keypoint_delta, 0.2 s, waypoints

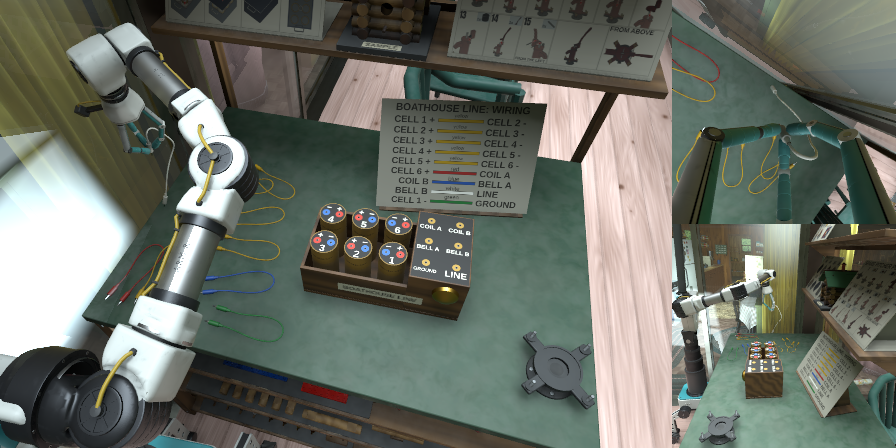R -490 739 843, -7 96 27, 24 -25 94, 8, tips 0 -11 199, 9 5 199, -9 6 199. Base. Camera 992, -3 78 62, 100 3 0

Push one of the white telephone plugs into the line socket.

R500477499502497509498501494t500501499i489498496m512498496 B500500500
